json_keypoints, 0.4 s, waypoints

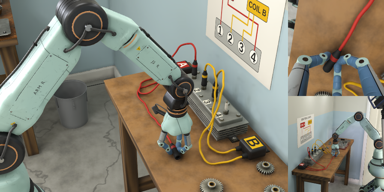R 466 -3 14, 1 0 -100, 99 -14 1, 9, tips 0 -20 146, 5 7 140, -4 7 139. Base. Camera 31 -821 859, 31 76 -57, 92 -40 -3
{"arm": {"points": [465.0, -3.1, 134.0, 451.6, -1.2, 13.9, 479.9, -5.2, 14.1], "thumb": [0.0, -20.3, 145.7], "index": [5.3, 6.6, 139.9], "middle": [-4.2, 7.0, 139.2]}, "base": [0.0, 0.0, 0.000]}

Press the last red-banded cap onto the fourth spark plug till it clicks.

{"arm": {"points": [460.2, -0.5, 149.0, 438.5, 3.9, 27.6, 495.3, -5.2, 30.8], "thumb": [0.0, 21.9, 112.5], "index": [-27.4, -15.9, 102.7], "middle": [22.6, -18.0, 111.0]}, "base": [-0.1, 0.0, 0.000]}
